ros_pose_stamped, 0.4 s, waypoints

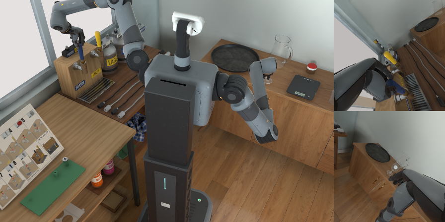R 510 -328 211, 0 0 -100, 100 0 0, 96, tips 17 -13 122, 29 106 123, 6 107 125, -18 107 121. L 297 651 392, 1 1 -100, -100 0 -1, 18, tips 20 -30 123, 25 -64 124, 6 -65 124, -14 -42 56. Base. Camera -1063 -322 1395, 69 24 -68, 32 -95 -1
right_pose: {position: {x: 0.5102, y: -0.3281, z: 0.2108}, orientation: {x: -0.707, y: -0.707, z: -0.002, w: 0.001}}
right_gripper: {position: 0.0960}
right_thumb: {thumb_x: 0.0168, thumb_y: -0.0127, thumb_z: 0.1219}
right_index: {index_x: 0.0291, index_y: 0.1060, index_z: 0.1235}
right_middle: {middle_x: 0.0056, middle_y: 0.1070, middle_z: 0.1246}
right_ring: {ring_x: -0.0180, ring_y: 0.1068, ring_z: 0.1211}
left_pose: {position: {x: 0.2967, y: 0.6510, z: 0.3918}, orientation: {x: -0.709, y: 0.706, z: -0.001, w: 0.007}}
left_gripper: {position: 0.0180}
left_thumb: {thumb_x: 0.0203, thumb_y: -0.0300, thumb_z: 0.1228}
left_index: {index_x: 0.0251, index_y: -0.0643, index_z: 0.1242}
left_middle: {middle_x: 0.0056, middle_y: -0.0646, middle_z: 0.1244}
left_ring: {ring_x: -0.0135, ring_y: -0.0423, ring_z: 0.0563}
base: {forward: 0.0000, left: 0.0000, turn_left: 0.000}

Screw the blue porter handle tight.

right_pose: {position: {x: 0.5104, y: -0.3287, z: 0.2089}, orientation: {x: -0.707, y: -0.707, z: 0.000, w: 0.000}}
left_pose: {position: {x: 0.2912, y: 0.6548, z: 0.3726}, orientation: {x: -0.604, y: 0.797, z: 0.000, w: -0.004}}
left_gripper: {position: 0.0033}
left_thumb: {thumb_x: 0.0220, thumb_y: -0.0661, thumb_z: 0.1060}
left_index: {index_x: 0.0240, index_y: -0.0455, index_z: 0.1172}
left_middle: {middle_x: 0.0056, middle_y: -0.0437, middle_z: 0.1147}
left_ring: {ring_x: -0.0134, ring_y: -0.0424, ring_z: 0.0562}
base: {forward: 0.0000, left: 0.0000, turn_left: 0.001}
